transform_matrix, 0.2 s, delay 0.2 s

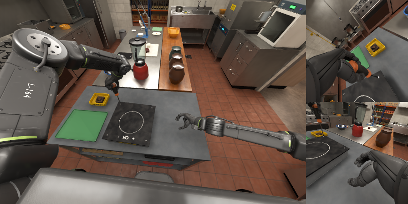R 417 -118 172, -10 51 -85, 98 21 1, 44, tips 13 11 105, 20 68 105, 6 68 105, -8 34 55, -18 33 50. L 583 305 260, 0 0 -100, 9 -100 0, 25, tips 13 -19 104, 20 -57 106, 5 -58 106, -9 -36 47, -18 -35 43. Base. Head 6 51. Camera 130 7 722, 62 6 -78, 10 -99 0
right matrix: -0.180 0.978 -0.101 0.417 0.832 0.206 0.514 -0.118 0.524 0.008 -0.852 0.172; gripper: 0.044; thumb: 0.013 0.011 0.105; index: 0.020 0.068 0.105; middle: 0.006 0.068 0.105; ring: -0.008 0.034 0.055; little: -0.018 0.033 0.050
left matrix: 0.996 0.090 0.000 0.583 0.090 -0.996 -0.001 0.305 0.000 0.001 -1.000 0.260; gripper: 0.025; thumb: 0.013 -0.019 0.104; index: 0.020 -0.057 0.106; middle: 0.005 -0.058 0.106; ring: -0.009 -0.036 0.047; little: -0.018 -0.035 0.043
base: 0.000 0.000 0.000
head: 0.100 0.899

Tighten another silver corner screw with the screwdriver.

right matrix: -0.180 0.978 -0.101 0.417 0.832 0.206 0.515 -0.118 0.525 0.008 -0.851 0.173; ring: -0.008 0.034 0.054
left matrix: 0.996 0.090 -0.008 0.585 0.090 -0.996 0.005 0.306 -0.007 -0.006 -1.000 0.253; gripper: 0.010; thumb: 0.014 -0.039 0.098; index: 0.018 -0.047 0.103; middle: 0.004 -0.049 0.103; ring: -0.009 -0.036 0.046
